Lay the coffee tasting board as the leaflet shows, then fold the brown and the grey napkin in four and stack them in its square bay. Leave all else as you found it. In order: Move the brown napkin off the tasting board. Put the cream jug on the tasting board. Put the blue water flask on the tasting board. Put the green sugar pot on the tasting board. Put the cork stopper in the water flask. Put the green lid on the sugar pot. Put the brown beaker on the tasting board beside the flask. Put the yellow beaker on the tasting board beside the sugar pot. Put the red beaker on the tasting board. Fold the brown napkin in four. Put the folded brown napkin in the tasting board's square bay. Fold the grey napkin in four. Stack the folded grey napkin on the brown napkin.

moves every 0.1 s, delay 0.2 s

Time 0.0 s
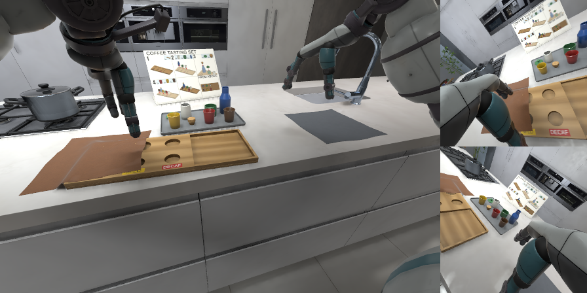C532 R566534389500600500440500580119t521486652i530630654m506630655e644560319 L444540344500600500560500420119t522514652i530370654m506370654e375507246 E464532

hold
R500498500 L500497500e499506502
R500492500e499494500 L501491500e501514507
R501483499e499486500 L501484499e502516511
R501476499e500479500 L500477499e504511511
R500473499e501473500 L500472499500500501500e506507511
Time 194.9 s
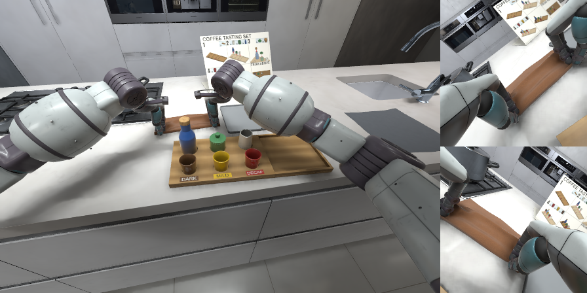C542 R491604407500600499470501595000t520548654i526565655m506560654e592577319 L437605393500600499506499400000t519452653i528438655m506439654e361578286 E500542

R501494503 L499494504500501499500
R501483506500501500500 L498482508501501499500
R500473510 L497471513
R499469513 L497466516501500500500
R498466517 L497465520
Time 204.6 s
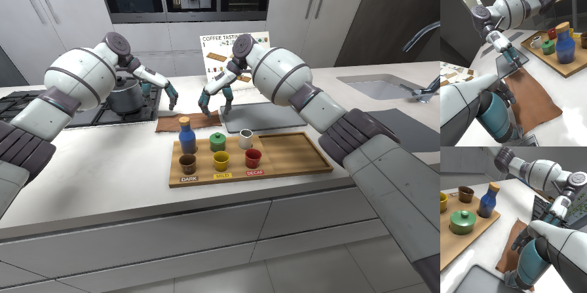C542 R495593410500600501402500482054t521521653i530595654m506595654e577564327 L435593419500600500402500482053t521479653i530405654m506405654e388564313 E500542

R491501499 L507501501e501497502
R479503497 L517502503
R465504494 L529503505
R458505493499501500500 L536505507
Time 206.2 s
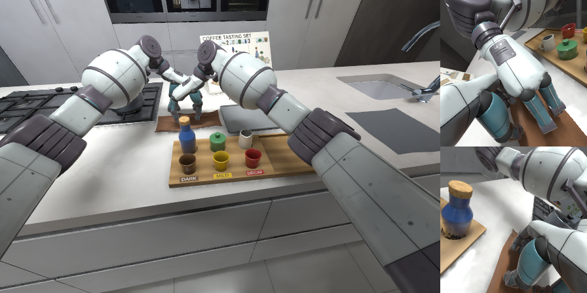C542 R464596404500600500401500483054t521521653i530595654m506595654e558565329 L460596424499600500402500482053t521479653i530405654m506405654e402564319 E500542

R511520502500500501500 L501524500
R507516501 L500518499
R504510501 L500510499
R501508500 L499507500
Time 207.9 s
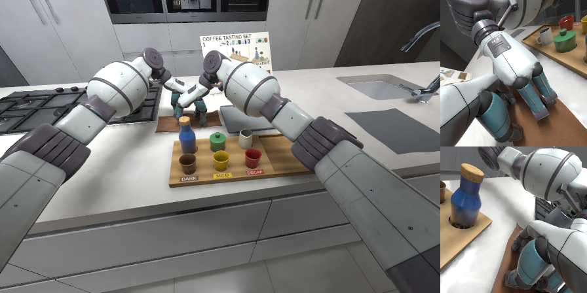C542 R468604405499600500402499483053t521521653i529595655m506594655e561570328 L461605424501600501401501483053t521479653i530406655m506405655e402570319 E500542

Rt500505500i500495500m500495500 Lt500494500i500507500m500505500
R500506502t500505500i500495500m500495500 Li500507500m500505500
Rt500505500i500495500m500495500 Lt501494500i500507500m500505500
Rt500505500i500495500m500495500 Lt501494500i500507500m500505500
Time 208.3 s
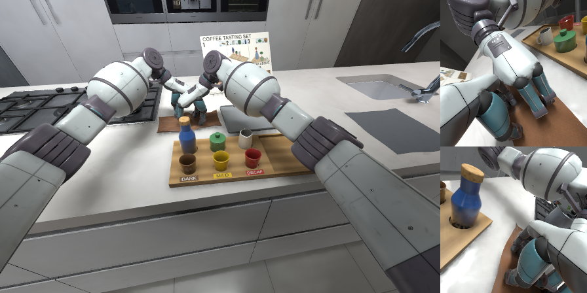C542 R468604405499600500402499483044t521524654i529589655m506588655e561570328 L461605424501600501401501483044t521476654i530412655m506412655e402570319 E500542

Rt500506500i500495500m500495500 Lt500493500i500507500m500505500
Rt500506500i500495500m500495500 Lt500493499i500508499m500505500
R500507501500500499500t501506500i500495500m500495500 L499506501t500492499i500508499m500505500
Rt501507500i500495500m500495500 Lt500492500i500507500m500505500
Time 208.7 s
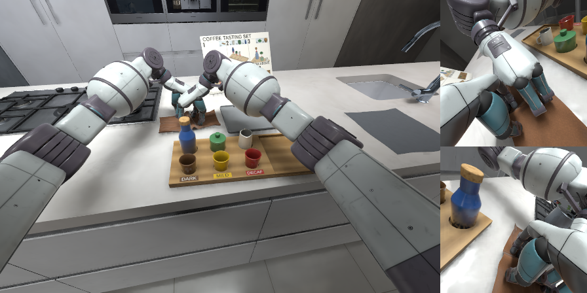C542 R468603405500600500402500483034t521528654i529583655m506582655e561570328 L461605424501600501401501483033t521472654i530420655m506418655e402570319 E500542

R500506501t501507500i500495500m500495500 L499506502t500494500i500505500m500505500
R501506502t500507500i500495500m500495500 Lt500494500i500506500m500505500
Rt500507500i500495500m500495500 Lt500492499i500507499m500505500
Rt500507499i500495500m500494500 L500507501t500492499i500506500m500505500
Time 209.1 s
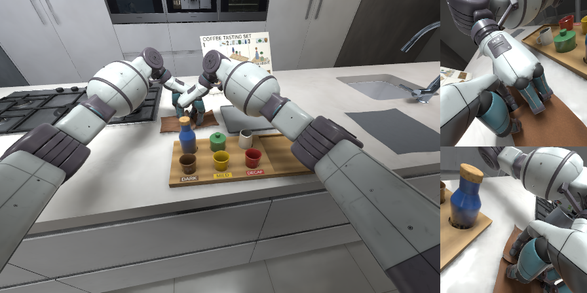C542 R468603405500600501402500483021t521535654i529577655m506576655e561569328 L461605424501600501401501483021t521467654i530427655m506424655e402570319 E500542

R500507501t500507499i501495500m500494500 L500507501499500500500t500491499i500506500m500505500
Rt500507499i501495500m500494499 Li500506500m500505500
Ri500495500m500494500 Lt500494500i500507499m500505500
Rt500505500i500495500m500494500 Lt500495500m500505500
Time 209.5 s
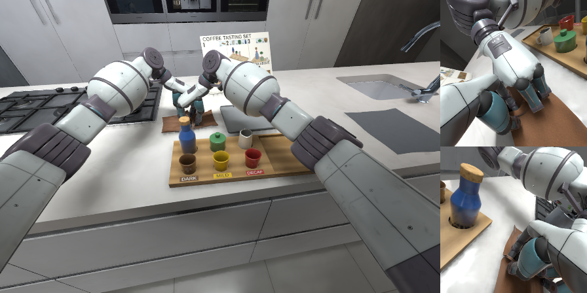C542 R468604405500600501402500483007t521542653i530570654m506570655e561569328 L461605424501600500401501483007t522459653i529434655m506431655e402570319 E500542

R501507502t500505500i500495500m500494500 Lt500494500m500505500
R501507502t501506500i500494500m500500499 Lt500499499m500506499
R501507502t501503499m500498499 Lt501490497i500508497m500503498
Rt502515495i499491496m501494497 Lt502479493i499515494m500506496
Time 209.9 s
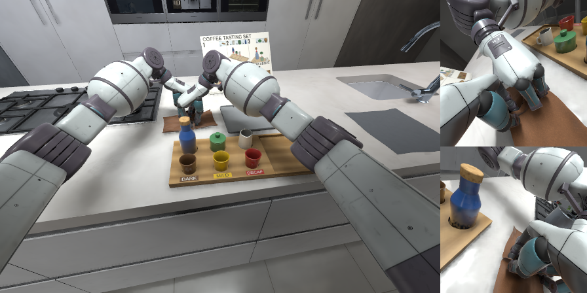C542 R468603405500600501402500482001t521544654i530566655m506566655e561570328 L461605424501600500401501483001t521457654i530436655m506435655e403569319 E500542

Rt503525491i499484493m501489496 Lt503469489i499521491m501508495
Rt504532487i499480490m501487494 Lt503468488i498522490m501510495
R501506502i499480491
hold
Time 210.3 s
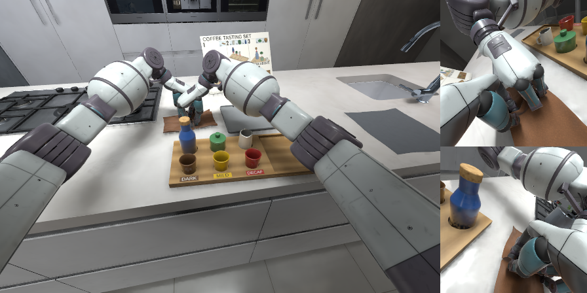C542 R468603405500600501402500482000t520546654i530565655m506566655e561570328 L461605424500600500401500483000t521456653i528436655m506436654e403570319 E500542

hold
Lm500509495
hold
hold
R501500501 L499500501
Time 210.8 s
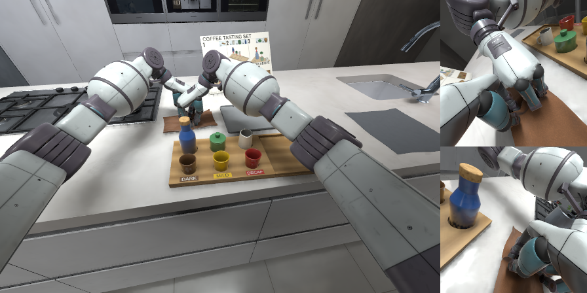C542 R468603405500600501402500482000t520546654i530565655m506565655e561569328 L461605424500600500401500483000t523456654i532437655m506436654e403569319 E500542

R501490501 L499490501
R500478501 L499478501t502470488
R499468500 L499467500500499501500
R497460499 L499459499
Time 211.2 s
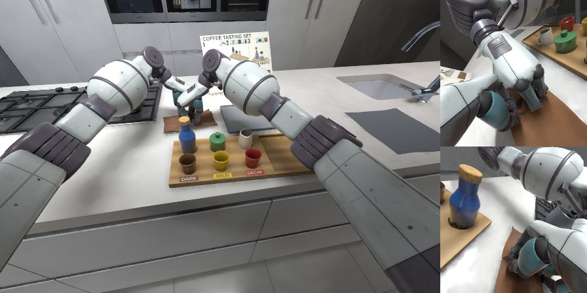C542 R468602405500600500402500483000t520546654i530565655m506565655e561569328 L461604424500600500401500483000t523455654i532436655m505437654e403569319 E500542

R496455499e495474505 L499454499
R496452499e494471506 L499451501
R496452499m501489495e493471505 L500450501
R495453499e491472504 L500450501
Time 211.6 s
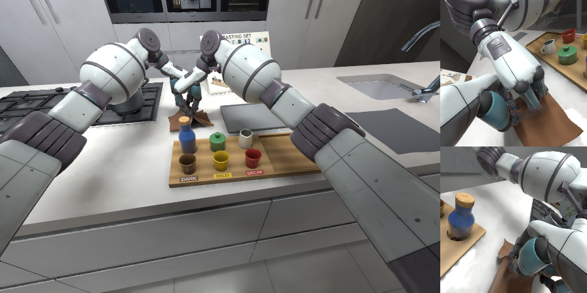C542 R467587405500600500402500483000t521546654i530565655m506565655e559561330 L461588424500600500402500482000t523455654i532437655m505437654e402562321 E500542

R495453500e490470504 L500451500
R496460500 L500458500
R497469499 L500468500
R498482500 L500480500
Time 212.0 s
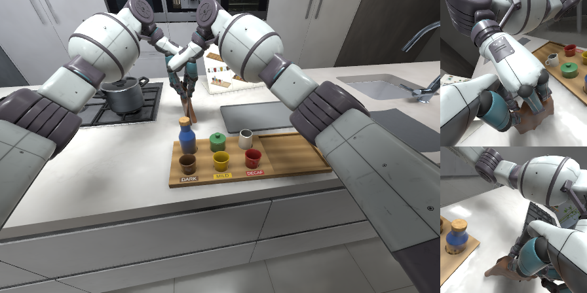C542 R465565404500600500402500482000t521546654i530565655m506564655e555547332 L461566424500600500402500482000t523455654i532437655m505437654e405548324 E500542

hold
R500500501 L500500501
hold
hold
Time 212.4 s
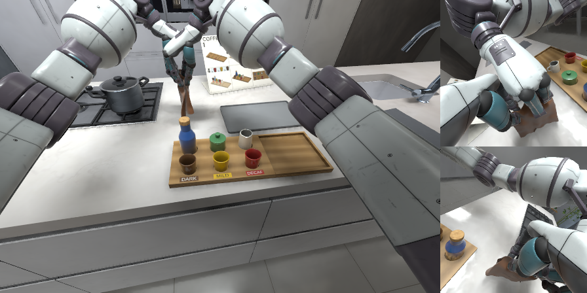C542 R464559404500600500402500483000t521546654i530565655m506564655e554544332 L461559424500600500402500482000t523455654i532437655m505437654e406545324 E500542

hold
hold
B500499500
B501497500
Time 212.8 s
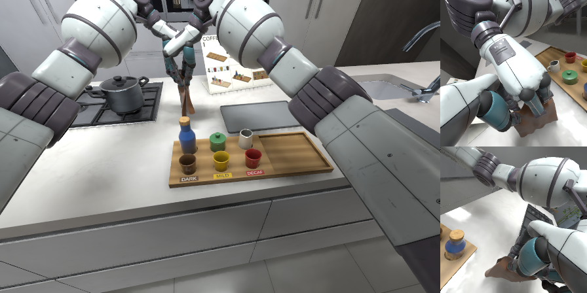C542 R464559404500600500402500483000t521546654i530565655m506564655e554544332 L461559424500600500402500482000t523455654i532437655m505437654e407545324 E500542

B501493500
B502490500
R502500500 B502487500
B503484500
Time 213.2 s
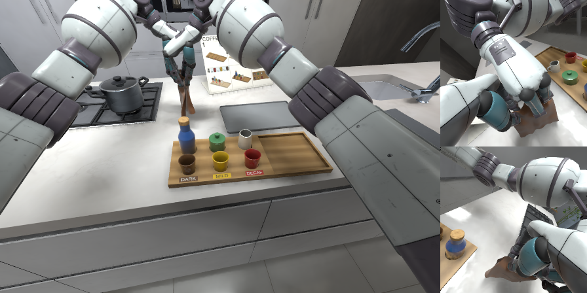C542 R465559404501600500402501483000t521546654i530565655m506564655e554544332 L461559424500600500402500482000t523455654i532437655m505437654e407545324 E500542

B504481500
B505478500
B505475499
B505473499
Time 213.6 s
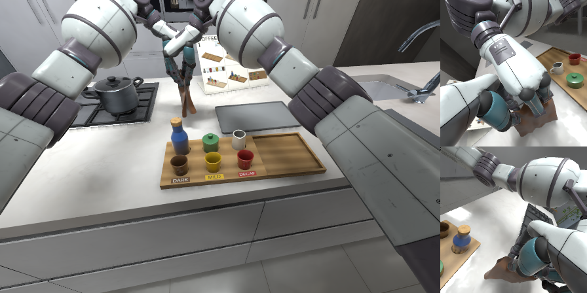C542 R465559404501600500402501483000t521546654i530565655m506564655e554544332 L461559424500600500402500482000t523455654i532437655m505437654e407545324 E500542

B505471500
B506469500
B507466500
B507464500
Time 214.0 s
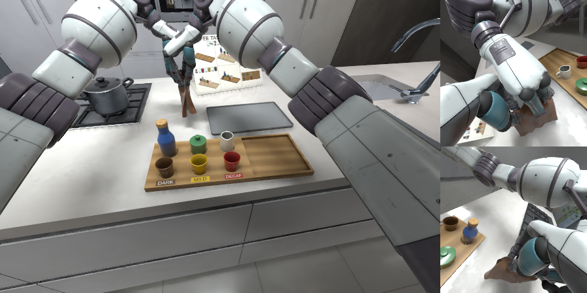C542 R465559404500600500402500483000t521546654i530565655m506564655e554544332 L461559424500600500402500482000t523455654i532437655m505437654e407545324 E500542

B507463500
B507461499
B508460499
B508459500
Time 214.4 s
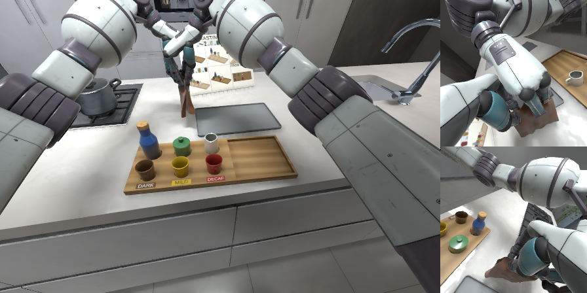C542 R465559404500600500402501483000t521546654i530565655m506564655e554544332 L461559424500600500402500482000t523455654i532437655m505437654e407545324 E500542

B508459500
B508458500
B508458499
B508457499
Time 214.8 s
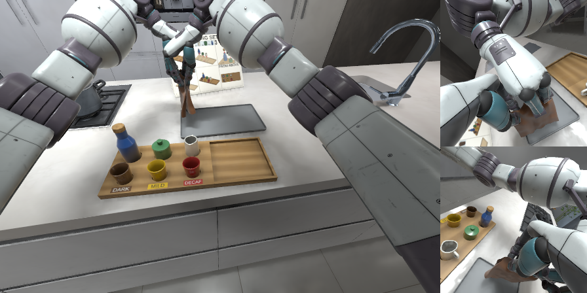C542 R465559404500600500402500483000t521546654i530565655m506564655e554544332 L461559424500600500402499482000t523455654i532437655m505437654e407545324 E500542

B508457499
B508458500
B508459500
B508460500
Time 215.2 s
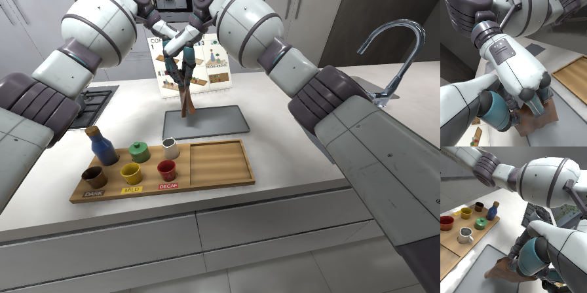C542 R465559404500600500402500483000t521546654i530565655m506564655e554544332 L461559424500600500402500482000t523455654i532437655m505437654e407545324 E500542

B508461500
B507462500
B507464499
B507465499
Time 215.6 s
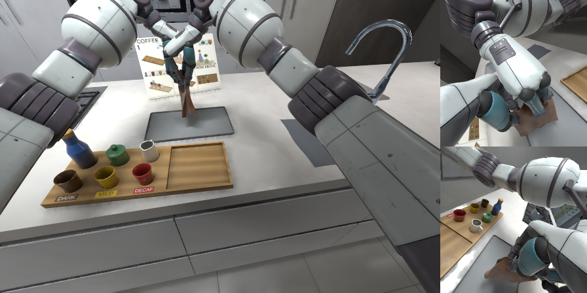C542 R465559404500600500402500483000t521546654i530565655m506564655e554544332 L461559424499600500402499482000t523455654i532437655m505437654e407545324 E500542

B506467500
B506469500
B505472500
B505475499
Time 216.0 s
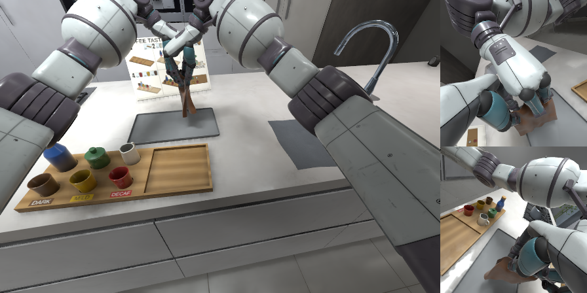C542 R464559404500600500402500483000t521546654i530565655m506564655e554544332 L461559424499600500402499482000t523455654i532437655m505437654e406545324 E500542

B504477500
B504480500
B503483500
B503486500
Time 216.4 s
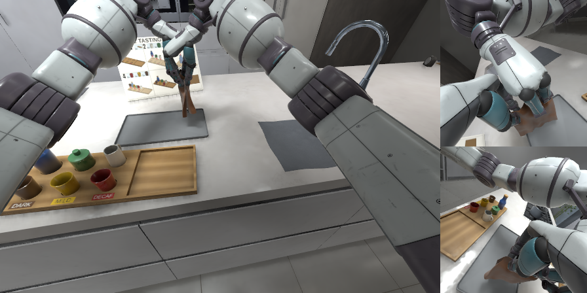C542 R465559404500600500402500483000t521546654i530565655m506564655e554544332 L461559424499600500402499482000t523455654i532437655m505437654e406545324 E500542

B502488500
B502491500
hold
B501498500
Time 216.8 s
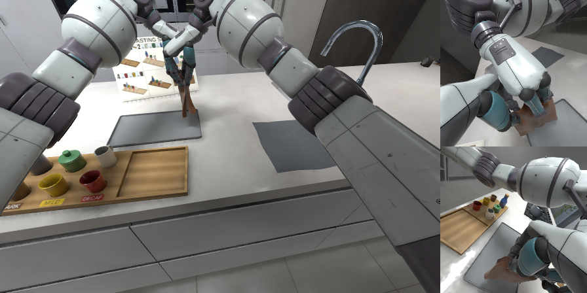C542 R465559404500600500402500483000t521546654i530565655m506564655e554544332 L461559424499600500402499482000t523455654i532437655m505437654e407545324 E500542

hold
hold
hold
hold
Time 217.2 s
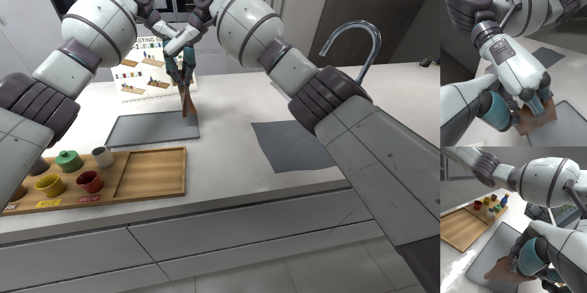C542 R465559404500600500402500483000t521546654i530565655m506564655e554544332 L461559424500600500402499482000t523455654i532437655m505437654e407545324 E500542

R501500498 L501500498
R501500487 L501500487
R502500473 L502500473
R503499461500501500500 L503499460500501500500
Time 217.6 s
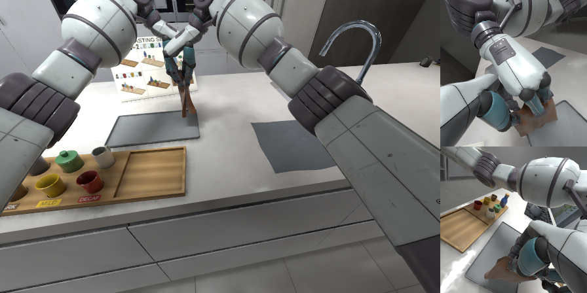C542 R465559404500600500402500483000t521546654i530565655m506564655e554544332 L461559424500600500402499482000t523455654i532437655m505437654e406545324 E500542

R504497454 L505498453
R504497451e533517494 L506498451e468520482
R504498451499501501500e531515494 L506499451499501499500e469517481
R504499452e528515493 L505499451
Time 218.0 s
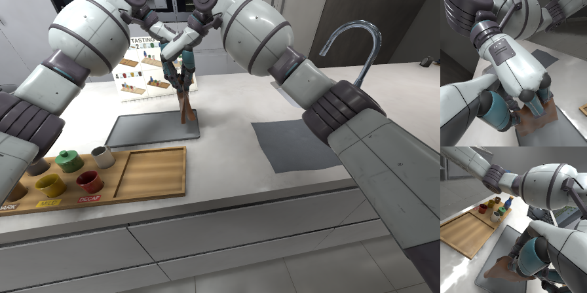C542 R466558388501600501401501484000t521546654i530565655m506564655e569553330 L462558408499600501402499483000t523455654i532437655m505437654e392555317 E500542

R504499452e524514493 L505499451498502499500
R504498452498500500500 L505499451
R505498452498501500500 L505499451
R504499451 L505499451499501500500
